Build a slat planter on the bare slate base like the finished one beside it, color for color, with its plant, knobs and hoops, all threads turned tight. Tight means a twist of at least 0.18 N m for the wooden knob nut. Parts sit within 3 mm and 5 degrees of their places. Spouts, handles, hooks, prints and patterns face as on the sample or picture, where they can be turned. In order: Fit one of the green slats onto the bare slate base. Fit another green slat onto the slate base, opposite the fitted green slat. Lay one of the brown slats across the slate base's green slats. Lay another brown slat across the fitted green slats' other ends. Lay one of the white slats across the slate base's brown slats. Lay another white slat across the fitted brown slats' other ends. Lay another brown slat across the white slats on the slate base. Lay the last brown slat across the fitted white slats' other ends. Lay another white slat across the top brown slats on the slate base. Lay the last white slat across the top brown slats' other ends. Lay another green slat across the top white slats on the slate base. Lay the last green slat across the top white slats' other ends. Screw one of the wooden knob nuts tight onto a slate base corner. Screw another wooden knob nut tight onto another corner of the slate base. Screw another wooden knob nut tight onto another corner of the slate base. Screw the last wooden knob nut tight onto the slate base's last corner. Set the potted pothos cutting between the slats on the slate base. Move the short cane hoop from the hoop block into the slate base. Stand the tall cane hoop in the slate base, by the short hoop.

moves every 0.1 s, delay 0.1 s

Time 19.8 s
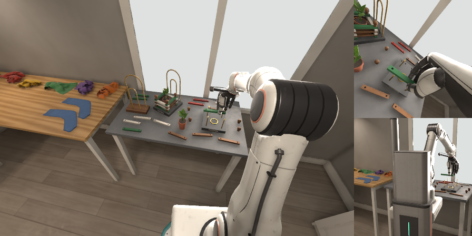C545 R565647421498600492516509598012t523550676i532585676m505583675r482590673l461594655e544538299

R507515501501500499500
R501507500
hold
hold
hold
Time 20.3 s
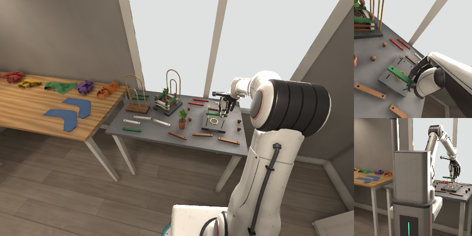C545 R568653422499600492516508598012t523550676i532585676m505583675r482590673l461594655e547541303

hold
hold
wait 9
R501503497500501498500
R502506496501501495500
R501507496
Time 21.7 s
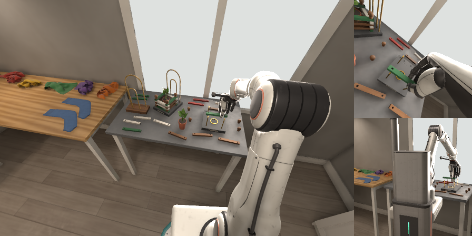C545 R569653422500600492517508598012t523550676i532585676m505583675r482590673l461594655e546541303

R500506498
R500507499
R500507499
R500506499
R500505499
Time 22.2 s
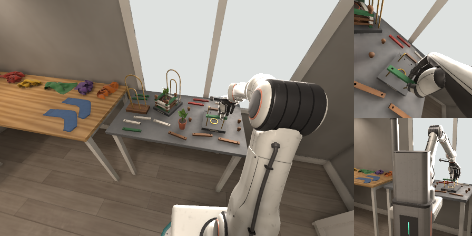C545 R569658421503600493517506598012t523550676i532585676m505583675r482590673l461594655e546541304

R500503499
hold
hold
hold
R500495499
R500491499
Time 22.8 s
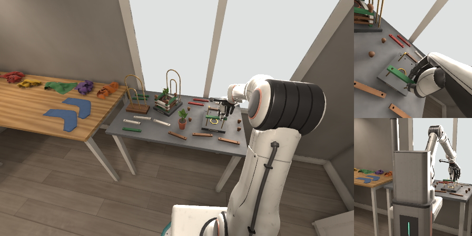C545 R569660421503600493517506598012t523550676i532585676m505583675r482590673l461594655e546542305

R501487501499500500500
R502486502498500501500
R501488503498500502500
R501491502498500503500
R501495501
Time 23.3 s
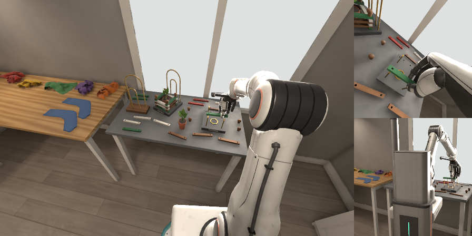C545 R569653422501600491517509598012t523550676i532585676m505583675r482590673l461594655e546541304

hold
hold
hold
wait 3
R499503497
R499507496501500499500
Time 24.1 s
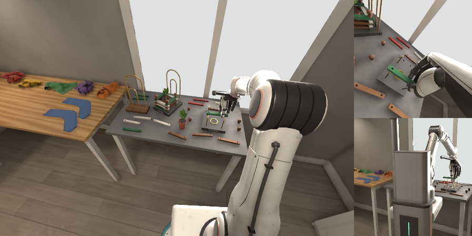C545 R570653423500599490517510598012t523550676i532585676m505583675r482590673l461594655e547542304

R500508497
R500507498
R500508498
R500507499
R500506500
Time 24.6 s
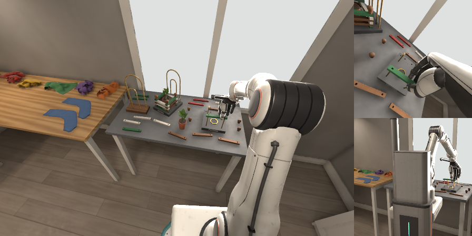C545 R570658422501600490517509598012t523550676i532585676m505583675r482590673l461594655e547542305

R500506499
R500504499
hold
hold
R500503499
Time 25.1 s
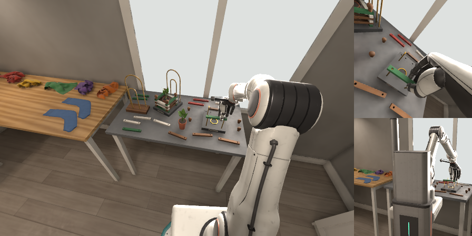C545 R570660422501600490517509598012t523550676i532585676m505583675r482590673l461594655e547543306

R499508498
R499515498501500501500
R500521499
R501528499500500502500
R501530499500500502500
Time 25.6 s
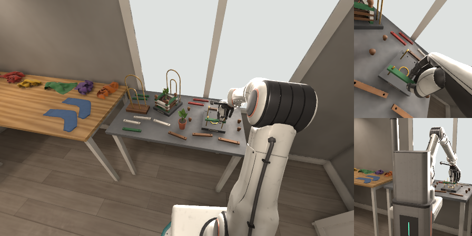C545 R569667422500600491517509598012t523550676i532585676m505583675r482590673l461594655e548544309

R501528498501500502500
R500524498
R500517499501500501500
R500509499
R500504499
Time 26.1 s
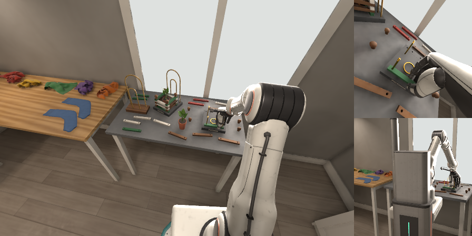C545 R569682421497600491516509598012t523550676i532585676m505583675r482590673l461594655e550550315

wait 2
Rt500510497i500496498m500496498
Rt500501500i500500501m500499500
Rt500499500i500501500m500501500r500501500l500501500
Rt500499500i500502500m500502500r500502500l500502500
Rt500499500m500502500r500503500l500503500
R500499499i500502500r500501500l500501500
R500493499m500501500r500498500l500499500
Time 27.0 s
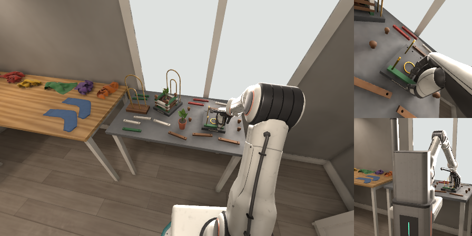C545 R570683422497600492516509598016t522548677i532586676m505585675r482592673l460595655e551550316

R500484499m500499500r500498500l500498500
R498470499t500497500i500501501m500500501
R496458499t499496500i499501501m500502502
R491450499m501503502l500499500
R485448499i499501501m501503502
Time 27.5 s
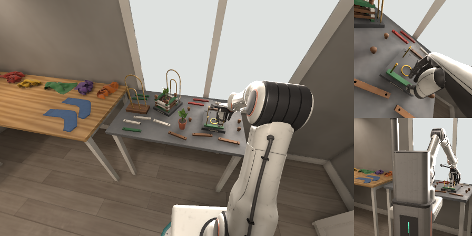C545 R569671421497600492516508598021t522545677i532588677m505586676r482591673l460594655e549546310

R477450498
R470456498500501499500
R463461497501502499500i499500500m500501500l501500500
R457466496501503500500
R454473495501502500500
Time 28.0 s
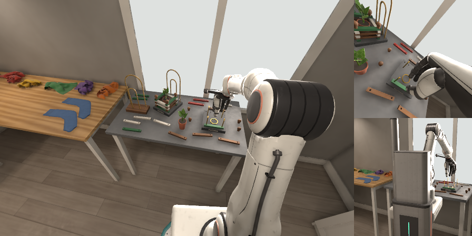C545 R557648421498600493518507598024t522543677i531589678m506589678r482591673l460594655e541537297

R451478495502501499500
R449484495502500499500
R447487496502499500500
R448492496501498500500
R448495495501497500500
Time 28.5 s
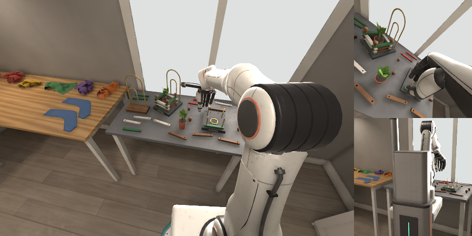C545 R527635419499600498520502598025t522543677i530589678m506590678r482591673l461594655e534534290

R447498495501497500500
R447501495501498500500
R447504496501498501500
R447506496
R448508496
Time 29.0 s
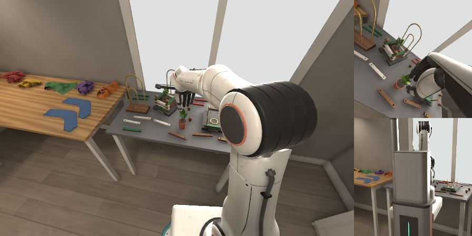C545 R498634417501600500516500599025t522543677i530589678m506590678r482591673l461594655e526535290

R448511497500499500500
R449513497
R450514497
R451516498501500501500
R451519498
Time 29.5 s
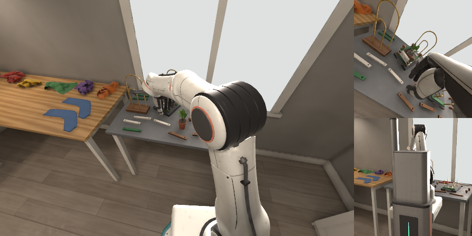C545 R469641415501600499515500599025t522543677i530589678m506590678r482591673l461594655e515540297

R453522498
R455523498
R456527498
R457530499
R461533500
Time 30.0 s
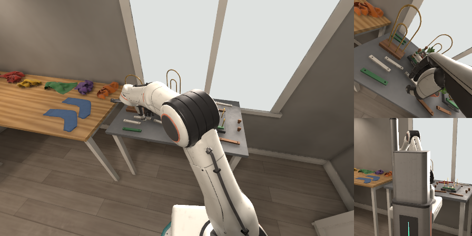C545 R442655415501600500515500599025t522543677i530589678m506590678r482591673l461594655e500550306

R465537500
R474540500
R482539500
R491529500
R497518499
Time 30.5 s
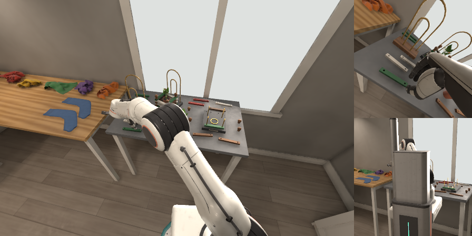C545 R425676415501600499515501599025t522543677i530589678m506590678r482591673l461594655e488565313

R500507500
hold
hold
R502498499
hold
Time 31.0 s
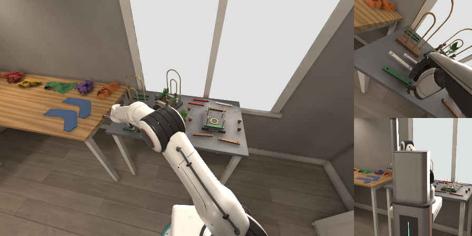C545 R423681415500600500515500599025t522543677i530589678m506590678r482591673l461594655e486568314

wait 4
R502498499
hold
hold
hold
R498503502
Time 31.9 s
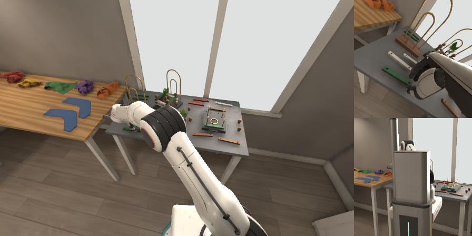C545 R424681415500600500515500599025t522543677i530589678m506590678r482591673l461594655e486568314

R496507504
R496512505500501500500
R497513504
R498513502
R500510500
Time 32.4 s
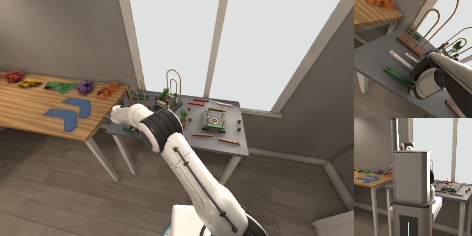C545 R422685417500600499516500599025t522543677i530589678m506590678r482591673l461594655e484573316

R501505499
hold
hold
Rt500505500i500495500m500495500r500495500l500495500
R501500499
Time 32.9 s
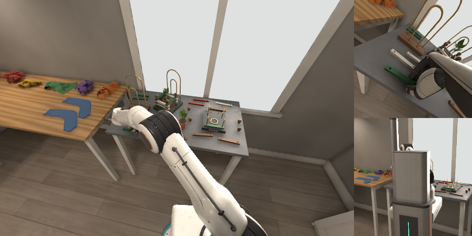C545 R422689417500600500516500599025t522544677i530589678m506590678r482591673l461593655e483575317

Rt500506500i500494500m500495500r500495500l500495500
Rt500505500i500494500m500495500r500495500l500494500
Rt500501500i500499500m500495500r500495500
Rt500505498i500497499m500499499r500493500l500494500
Rt501513495i500493497m500498498
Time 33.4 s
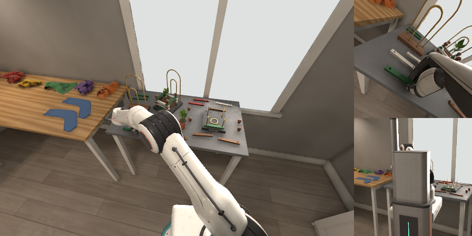C545 R422689418500600500516500599015t522547677i530584679m506583679r482582673l461584655e483575317

Rt502521493i500489496m500496497
Rt502522493i499488496m500494498
hold
hold
Rm501494497
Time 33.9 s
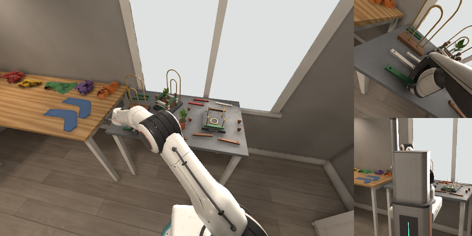C545 R422689417500600500516500599012t522550676i530584678m505584678r482578673l461581655e483575317

hold
R501497499
R501490499
R504478499
R509465498
R516457497
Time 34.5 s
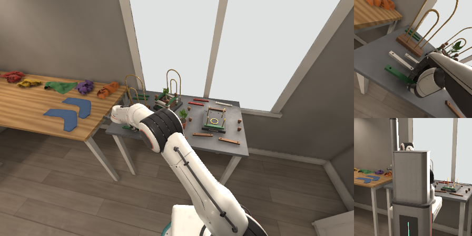C545 R423683417500600500516500599012t522550676i530584678m506584678r482578673l461581655e485572316

R525456497
R533457498
R538460499
R540464500t501519494i500487495m500493497
R543467502499501499500
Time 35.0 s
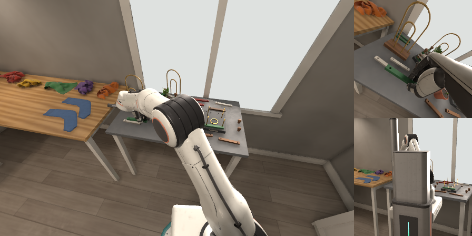C545 R439660417500600501516499599012t522550676i530584678m506584678r482578673l461581655e496555309

R544469503
R546471504
R548473506500501499500
R548476507
R547478507
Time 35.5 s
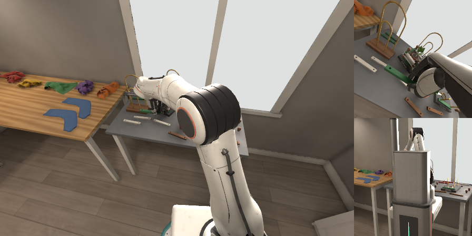C545 R463645420501600501517499599012t522550676i530584678m506584678r482578673l461581655e510544303

R548479508
R549482509
R550484510500501500500
R550486511
R550488512500501499500
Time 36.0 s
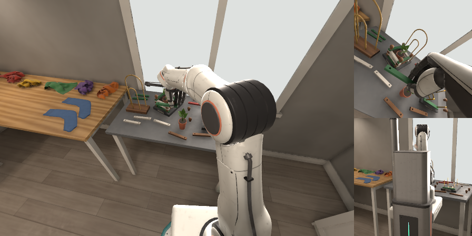C545 R490635426500600500518500598012t522550676i530584678m506584678r482578673l461581655e521539299

R552489512
R551492512500501499500
R551493513
R551496513
R551498513
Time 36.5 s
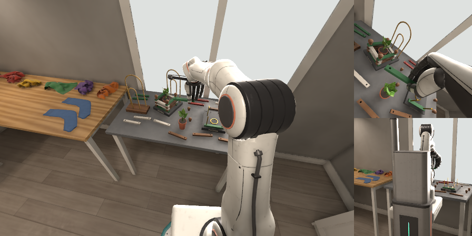C545 R518631433502600500519500598012t522550676i530584678m506584678r482578673l461581655e529539300

R551500514
R551503513500501499500
R550506512
R550508512501501499500
R550511512
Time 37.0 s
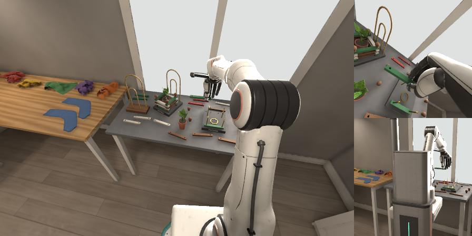C545 R543632440502600499519500598012t522550676i530584678m506584678r482578673l461581655e537542307

R549515512501501500500
R547519511
R543524509501501499500
R535528506
R523527503501501499500
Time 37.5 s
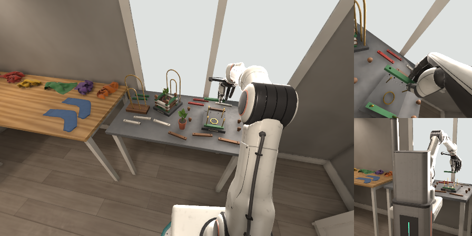C545 R569642447502600499521500598012t522550676i530584678m506584678r482578673l461581655e547550316

R511520501t502519494
R503511499
hold
R499500499
hold
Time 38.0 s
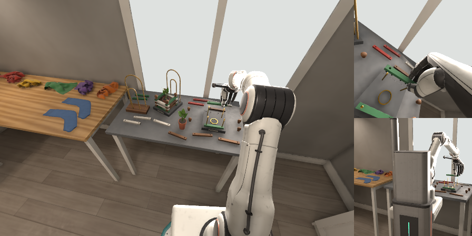C545 R576652448503600500521499598012t522550676i530584678m506584678r482578673l461581655e550553319

hold
R500499499
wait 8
R499499499
hold
hold
hold
